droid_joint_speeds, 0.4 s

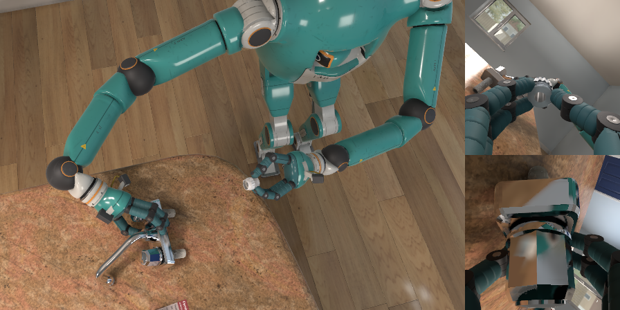R joints 26 84 18 54 -53 87 76, 500 -588 969, 55 62 -56, -4 69 72, 48, tips 0 -34 146, 12 32 147, -12 31 147. L joints 81 6 -56 80 34 8 151, 460 -335 1033, 16 -93 34, -74 11 66, 16, tips 0 16 145, 12 -16 146, -12 -17 146. Torso joints 400. Camera 752 -471 1895, -39 10 -92, 24 97 1

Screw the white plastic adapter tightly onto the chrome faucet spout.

[0.00, 0.03, 0.01, 0.00, 0.02, 0.01, 0.03, 0.77, 0.000, 0.088, -0.035, 0.000, -0.071, -0.023, 0.000, -0.065, -0.023, 0.00, 0.00, 0.00, 0.01, 0.00, 0.00, 0.00, 0.99, 0.000, 0.000, 0.000, 0.000, 0.000, 0.000, 0.000, 0.000, 0.000, 0.000]
